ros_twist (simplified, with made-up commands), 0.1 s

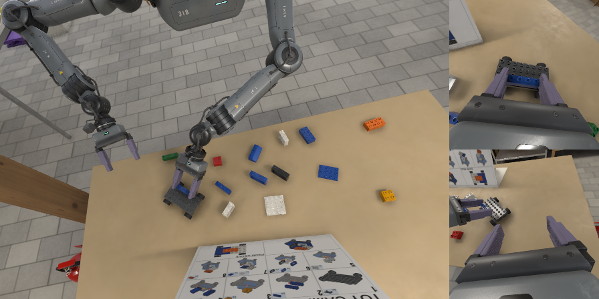R 495 -392 139, 80 17 -57, 20 -98 0, 90. L 611 -209 60, 60 -53 -60, -67 -75 0, 63. Camera 899 2 785, -49 -5 -87, 17 97 -15

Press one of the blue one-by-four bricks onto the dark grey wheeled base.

right_twist: {linear: {x: 0.000, y: 0.001, z: 0.000}, angular: {x: 0.00, y: 0.00, z: 0.00}}
right_gripper: {position: 0.090}
left_twist: {linear: {x: 0.000, y: 0.004, z: -0.010}, angular: {x: 0.00, y: 0.00, z: 0.00}}
left_gripper: {position: 0.053}
